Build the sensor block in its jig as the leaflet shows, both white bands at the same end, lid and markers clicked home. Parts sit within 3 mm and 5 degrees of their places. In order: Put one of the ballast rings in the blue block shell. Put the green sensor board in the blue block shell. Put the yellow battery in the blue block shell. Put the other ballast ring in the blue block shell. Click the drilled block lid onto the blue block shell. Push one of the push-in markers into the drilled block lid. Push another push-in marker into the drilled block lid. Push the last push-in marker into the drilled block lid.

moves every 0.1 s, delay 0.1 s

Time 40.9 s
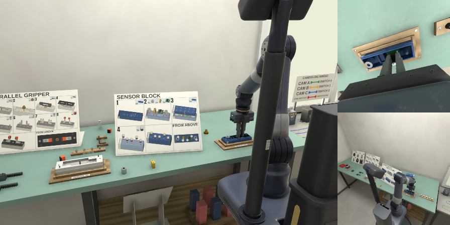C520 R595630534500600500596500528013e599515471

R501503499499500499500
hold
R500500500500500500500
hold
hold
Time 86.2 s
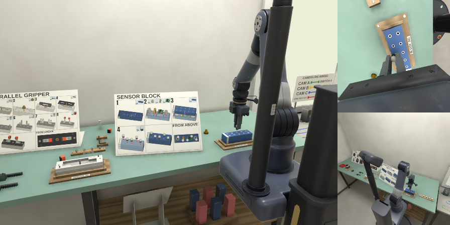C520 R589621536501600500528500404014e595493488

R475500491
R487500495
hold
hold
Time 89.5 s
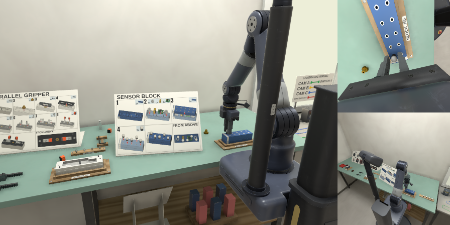C520 R577625531500600500528500404024e589494489

R512477503
R529485509
R542494515
R547499517
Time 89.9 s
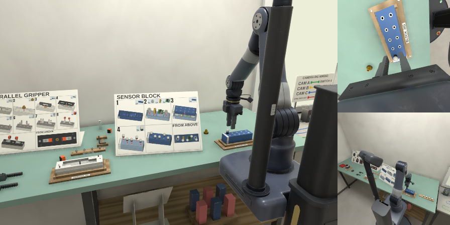C520 R583618534500600500528500404030e594492484

R548500517
R547500517
R547500516
R548500517
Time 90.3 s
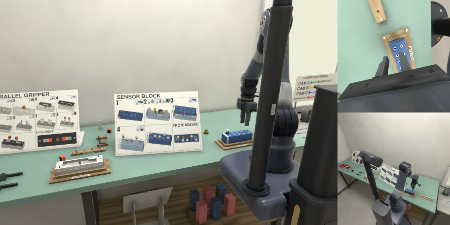C520 R604617542499600500528500404030e601493488

R548501517
R548501517
R546503516
R541512515
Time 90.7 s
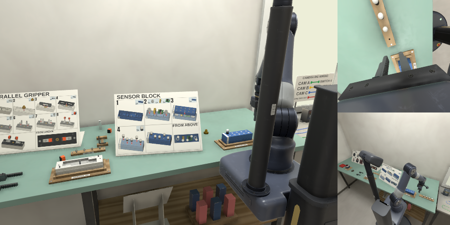C520 R625617549500600500528500404030e610497494

R532520511500501500500
R518523506
R505519502
R500510500
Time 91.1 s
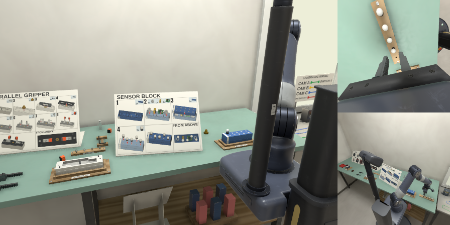C520 R638625554499600499527500404030e618503502

R500503499
hold
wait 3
R499499499
hold
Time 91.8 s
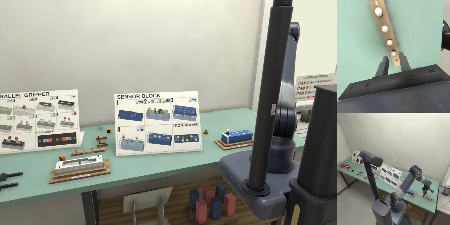C520 R639628555500600500527500404030e619504504

hold
hold
R500508500
R500516500
R500518500
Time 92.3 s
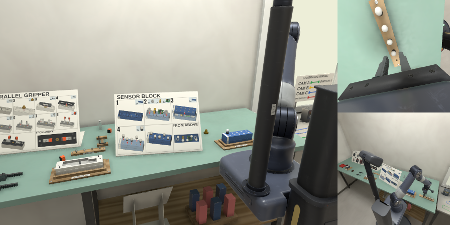C520 R638629555500600500527500404030e619505505

R500516499
R499510499
hold
R500500499
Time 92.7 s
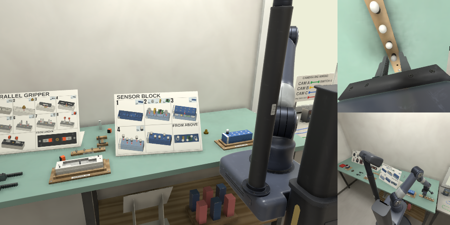C520 R638636555500600500527500404030e621508509

R500500499500500500470
hold
hold
hold
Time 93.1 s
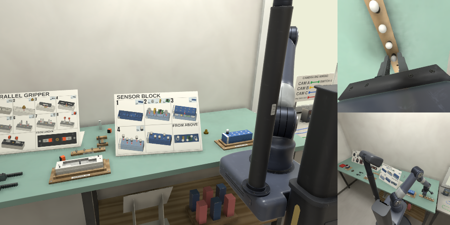C520 R638636555500600500527500404017e621508509

hold
hold
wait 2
R500485499
R497470498
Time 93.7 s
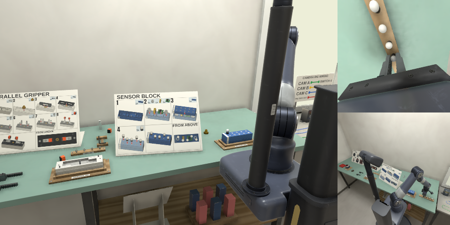C520 R638635555500600499527500404014e621508509

R485465492
R472469486
R462481481
R456493478
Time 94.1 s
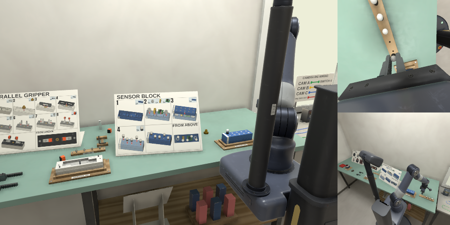C520 R630621550500600500527500404014e615500499

R453499477500500500500
R452499477
R453499477
R454500476
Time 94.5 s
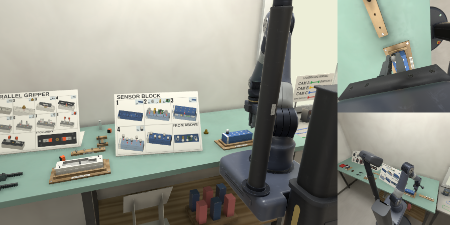C520 R612621542501600500527500404014e605495491

R454500477
R457500479
R465500483
R475500487
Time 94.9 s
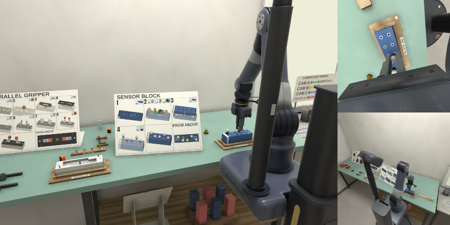C520 R592621531501600500527500404014e596492485

R487500493
hold
hold
hold
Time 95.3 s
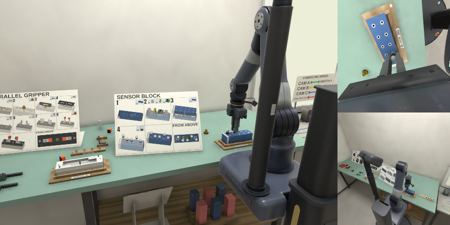C520 R585621528500600500527500404014e594491483

hold
hold
hold
R501500501
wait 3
R500501499
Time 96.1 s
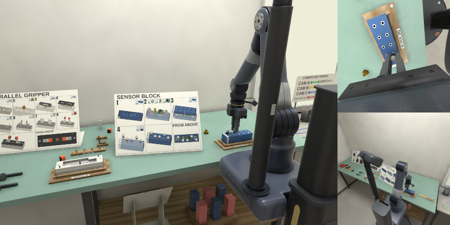C520 R585621528500600500527500404014e594491483

R500503500
R501505500
R501505500
R501505500
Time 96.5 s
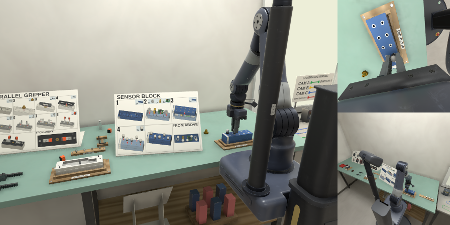C520 R585623528500600500527500404014e594492484

R500505500
R500505499
R500504500
R501506500
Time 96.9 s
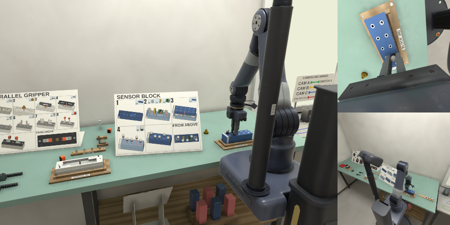C520 R585624528500600500527500404014e593493486

R501508500
R500509500
R500500500
hold
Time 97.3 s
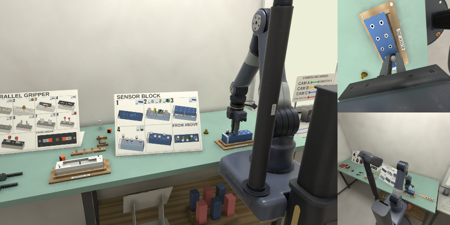C520 R585625528500600500527500404014e593493487

hold
hold
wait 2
R501500500500500500510
hold
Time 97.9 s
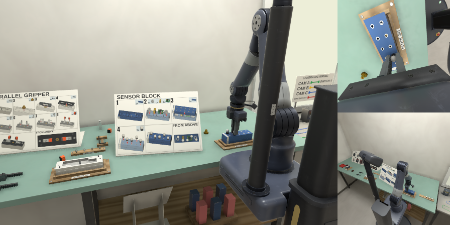C520 R585625528500600500527500404014e593493487

hold
hold
R500498500500500500506
R503488501
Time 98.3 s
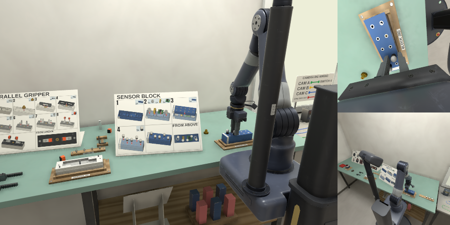C520 R585625528500600500527500404024e593493487

R508477503
R523481510
R538492517
R546498521
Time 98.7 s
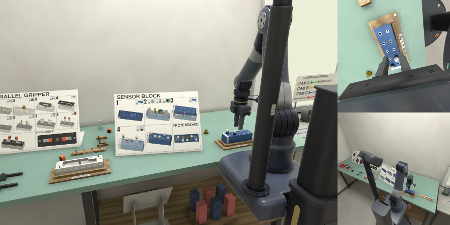C520 R592618531500600500527500404030e596491481

R547500521
R548501521
R548500521
R548500521
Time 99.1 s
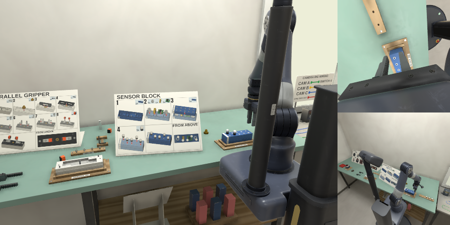C520 R613617541499600500527500404030e604493487

R547500521
R547500521
R547501521
R544508519
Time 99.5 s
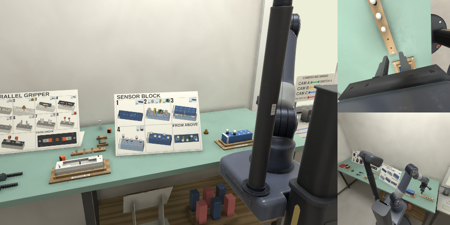C520 R633617551500600500527500404030e613497495

R538517517
R524522511
R510523504
R502514500
